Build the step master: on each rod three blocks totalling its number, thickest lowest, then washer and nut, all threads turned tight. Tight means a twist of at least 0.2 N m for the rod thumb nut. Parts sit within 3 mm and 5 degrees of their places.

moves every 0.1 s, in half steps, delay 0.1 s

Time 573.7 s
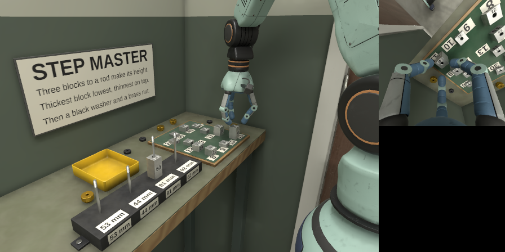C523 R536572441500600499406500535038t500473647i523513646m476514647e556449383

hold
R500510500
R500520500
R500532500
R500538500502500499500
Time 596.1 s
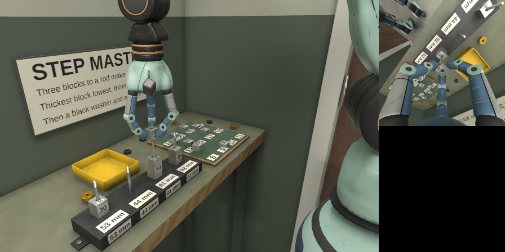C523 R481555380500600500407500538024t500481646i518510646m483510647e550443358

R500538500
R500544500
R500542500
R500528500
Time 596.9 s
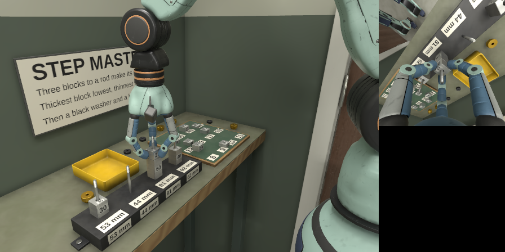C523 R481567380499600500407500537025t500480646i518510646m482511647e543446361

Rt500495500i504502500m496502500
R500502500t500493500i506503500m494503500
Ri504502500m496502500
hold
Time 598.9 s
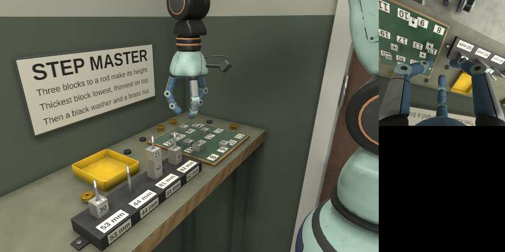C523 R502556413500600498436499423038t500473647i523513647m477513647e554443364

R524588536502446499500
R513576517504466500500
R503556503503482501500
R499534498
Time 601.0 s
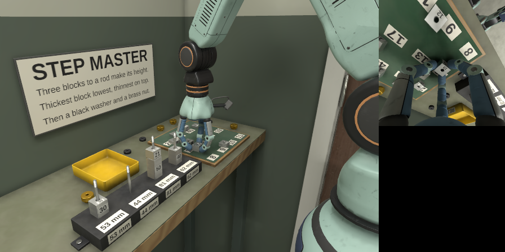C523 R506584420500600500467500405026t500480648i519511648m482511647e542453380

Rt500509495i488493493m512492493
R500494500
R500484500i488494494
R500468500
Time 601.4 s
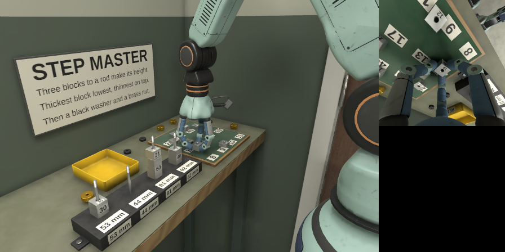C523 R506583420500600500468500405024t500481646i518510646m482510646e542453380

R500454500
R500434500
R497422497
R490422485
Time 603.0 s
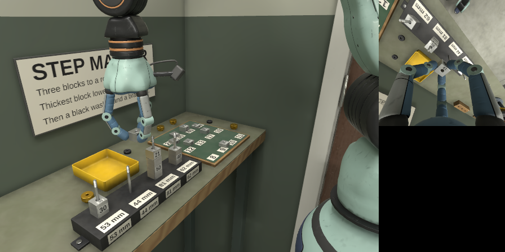C523 R473553370501600501466502406024t500481646i518510646m482510646e546444357

R482542475
R494530489
R499518496
hold
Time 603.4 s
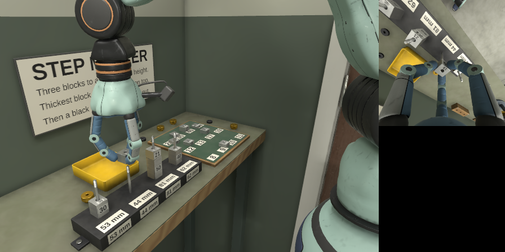C523 R469561364501600501465501406024t500481646i518510646m482510646e539447356

hold
hold
R503506501498504501500
R503510503498506501500
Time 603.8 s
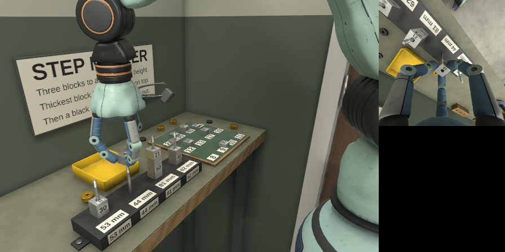C523 R469561364501600500465501407024t500481646i518510646m482510646e538447356

R503512503
R500512500
R500514500
R500520500
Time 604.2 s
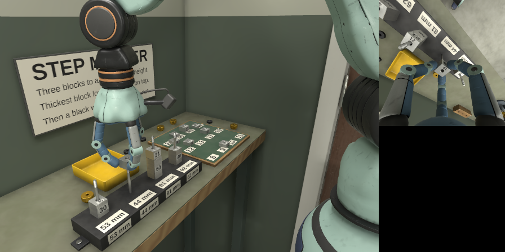C523 R470564365501600499462500407024t500481646i518510646m482510646e537448357

R500536500
R500550500
R500554500
R500548500
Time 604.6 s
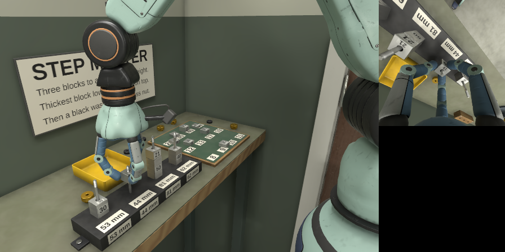C523 R470573365501600499462500407024t500481646i518510646m482510646e533450357

R500534500
R500520500t500506498i491497497m509496496
R500510500t500502499i497499499m503498499
R502504499t500499500i501500500m499500500
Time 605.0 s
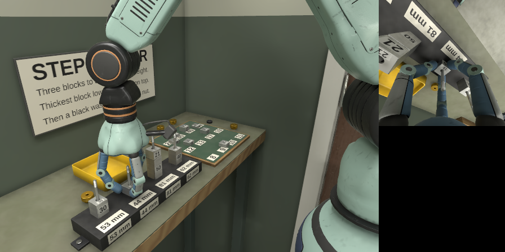C523 R470579365501600499462500407024t500481646i518511646m482510646e528453358

Rt500497500i503501500m497501500
R500502500t500496500i503502500m497502500
hold
Ri500501500
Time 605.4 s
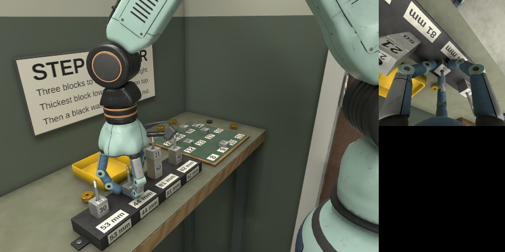C523 R470580365501600499462500407030t500478646i521512646m480511646e528454358

R500498500
R500486500
R500468500t500499500
R500436500i501500500
R500412500500502500500
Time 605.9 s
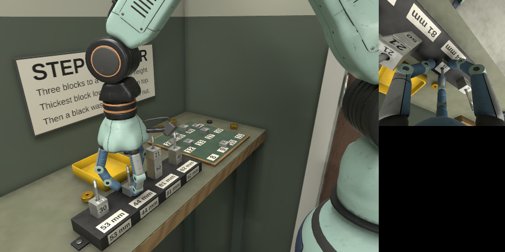C523 R470576365501600499462500407032t500476646i520512646m479512646e530452358

R502406506500506500500
R504414518500510500500t500497500i502501500m498501500
R511432547500520500500
R523450577500528500500i502501500
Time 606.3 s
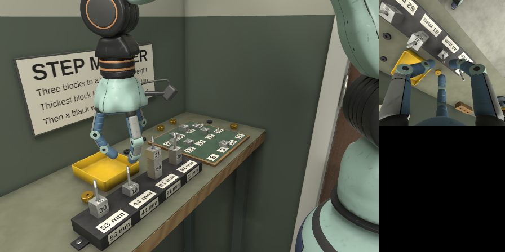C523 R470557366500600500458500409034t500475646i522513646m478512646e541446356

R529472600500538500500m499501500
R532490614499546498500
R535502621501552497500
R535508621502554499500
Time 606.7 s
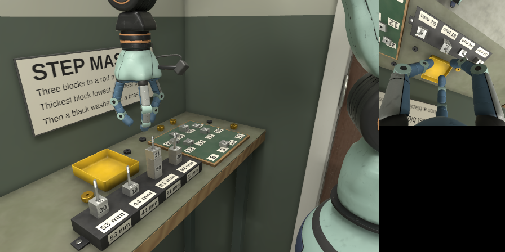C523 R476550387500600499435499424038t500473646i523514646m477513646e547445360

R537512621502558499500
R536514619502560499500
R534516618502560499500
R534516620502558499500
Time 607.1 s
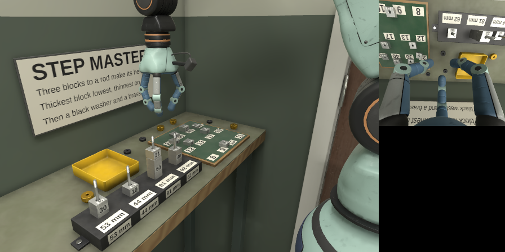C523 R484552413500600499409499458038t500473646i523514646m476514646e545447369

R534520620502556499500
R535524617502554499500
R533536611502548499500
R529548600502542499500
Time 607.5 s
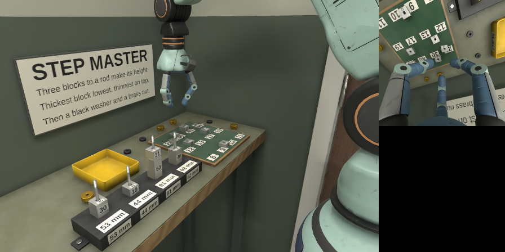C523 R491556439500600498400500500038t500473646i523514646m476514646e542454382

R520560576502534499500
R511566547502526499500
R505564519502516499500
R502554506503508501500
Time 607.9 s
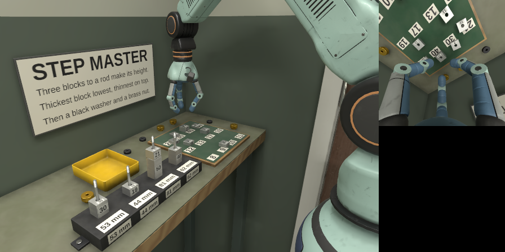C523 R496568456500600498404501526038t500473646i523514646m476514646e539463394

R500536500
R499518498
R499510498500500500500
hold
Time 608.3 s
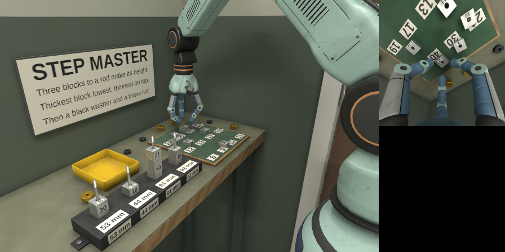C523 R496577456500600499405500530038t500473646i523514646m476514646e537466397

hold
R500500500
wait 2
R500506500
R500514500
R500522500
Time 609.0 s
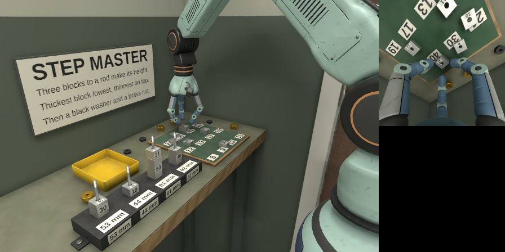C523 R496578456500600499405500530038t500473646i523514646m476514646e537467398

R498526501
R500522500
R500514500t500504500i496498500m504498500
R500508500
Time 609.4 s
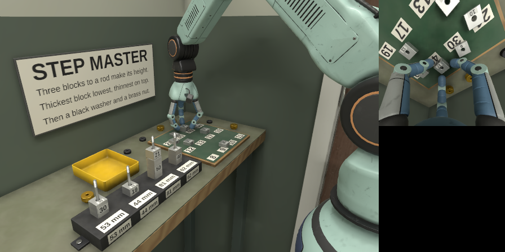C523 R496583456500600499405500530038t500473646i523514646m476514646e536469399

R500504500t500504500i496498500m504498500
Rt500504500i496497500m504497500
R500502500t500504500i496497500m504497500
Rt500504500i496497500m504497500
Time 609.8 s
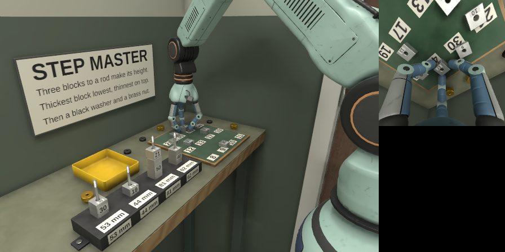C523 R496584456500600499405500530029t500478646i519511647m481511647e535469399

Rt500502499i497499498m503498498
R500500500t500505497i493496496m507496496
R500494500t500508496i489494494m511494494
R500486500t500509496m511494494
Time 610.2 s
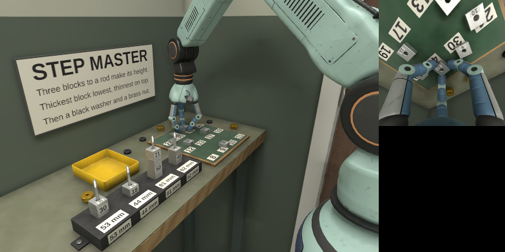C523 R496584456500600499405500530025t500479646i518510646m482510646e535469400

R499472496t500508497m511494495
R497460486500502500500
R490456463i489495495
R483456442
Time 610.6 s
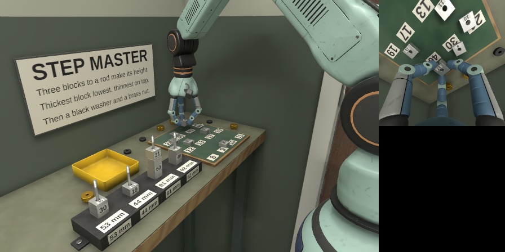C523 R496577454500600499405500531024t500480646i517510646m483510646e537466397

R475460422
R471460406
R470460398499502498500
R469460394
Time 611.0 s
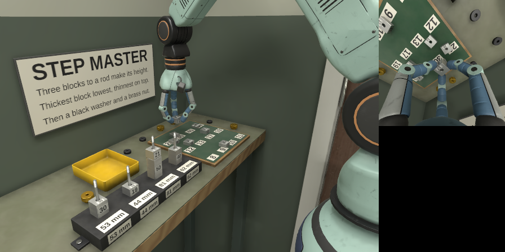C523 R490568436500600500405500531024t500480646i517510646m483510646e538457385

R469460394
R469460394498502501500
R468460392
R468460392498502501500
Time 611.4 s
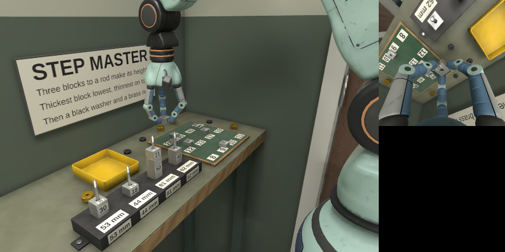C523 R484559413500600500405500533024t500480646i517510646m483510646e542450372

R468458392
R467460390497502499500
R467466390
R468472392498502501500
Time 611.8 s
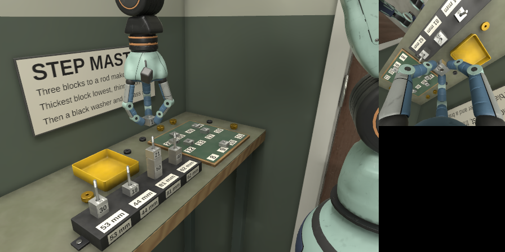C523 R477551389501600500406501534024t500480646i517510646m483510646e546445362

R468486399
R472506408
R481530437
R488548462
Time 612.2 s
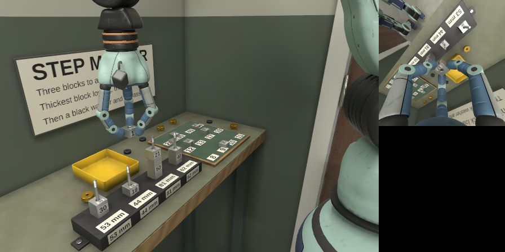C523 R471550368501600500406500534024t500480646i517510646m483510646e546444356

R494552483
R499546496
R501530502500502500500
R500516500
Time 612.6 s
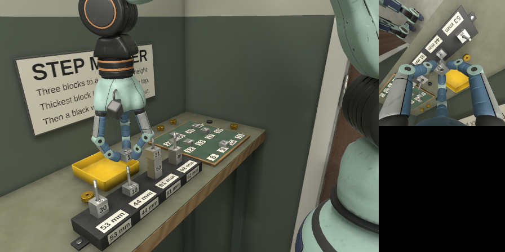C523 R470560365501600500406501535024t500480646i517510646m483510646e540447356

R500506500500500500500
hold
hold
hold
R500504500500498500500
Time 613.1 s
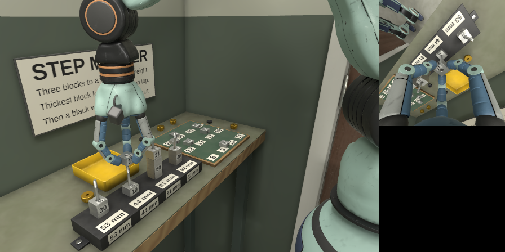C523 R470562365501600500406501535024t500480646i517510646m483510646e539447356

R499510498
R500514500501498502500
R500514500
R500520500
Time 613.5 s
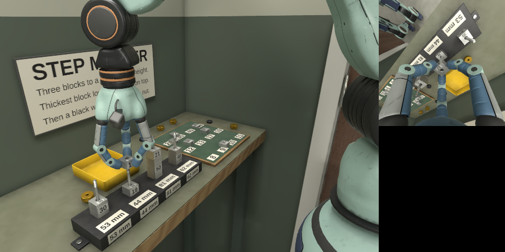C523 R470564365500600500406500534024t500480646i517510646m483510646e538448357

R500528500
R500538500
R500542500
R500534500
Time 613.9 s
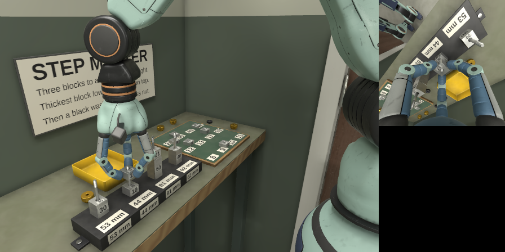C523 R470571365500600500406500534024t500480646i517510646m483510646e535450357

R500522500t500506498i492496497m508495496
R500512500t500502499i497499499m503498499
Rt500499500i501501500m499501500
Rt500497500i503502500m497502500
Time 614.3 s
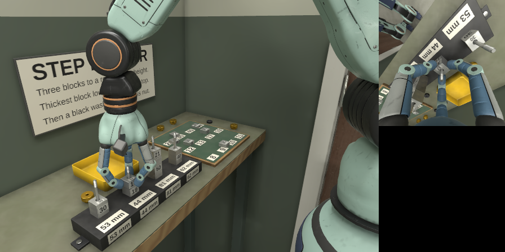C523 R470575365500600500406500534025t500479646i518510646m482510646e531451358

Rt500495500i504502500m496502500
Rt500494500i505503500m495503500
hold
R500498500
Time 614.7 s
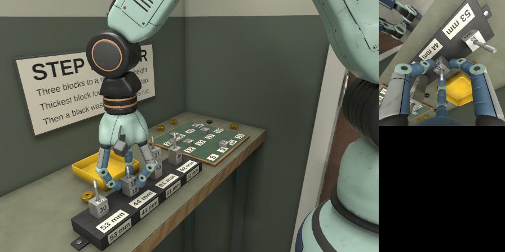C523 R470575365500600500406500534036t500473646i522513646m477513646e531452358

R500486500
R500468500
R500438500
R501416502
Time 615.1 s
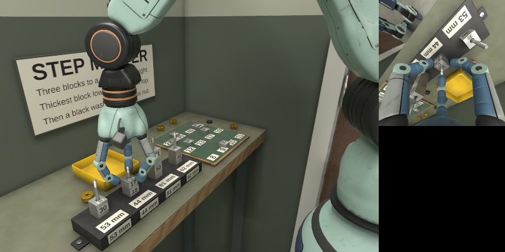C523 R470570365500600500406500534040t500472646i524514646m476514646e533450357

R505410509t500503500i496498499m505497499
R513422523t500499500i501500500m499500500
R526444552499500498500t500503500i496498499m504498499
R539464581t500500501i501501501m499501501
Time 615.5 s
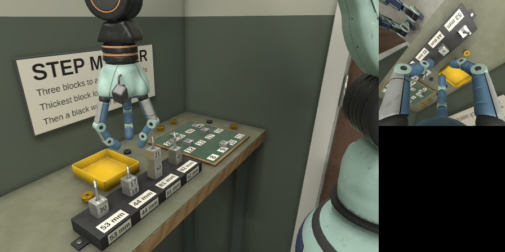C523 R472552369500600500406500534037t500473646i523513646m477513646e544445356

R549482601
R555496607
R556508609
R557514611502502499500
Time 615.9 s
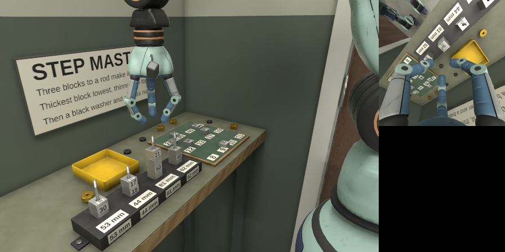C523 R483549391500600499406500534037t500473647i523514647m477513647e551443359

R556518609
R557518611
R555518612
R555518612
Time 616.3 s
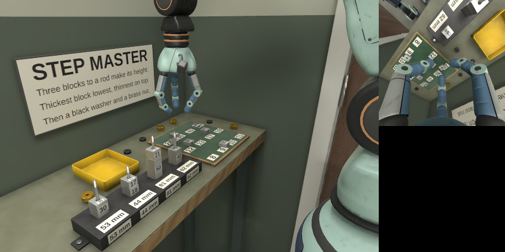C523 R495552415500600499406500534037t500473647i523514647m477514647e551444366

R554522610502502499500
R556530609
R553540602
R547550591
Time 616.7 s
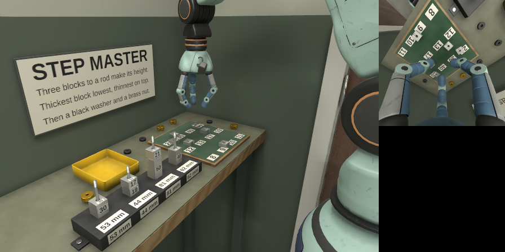C523 R507558438500600499406500535037t500473647i523514647m477514647e549448377

R534562568
R521570545
R510566522
R502556506
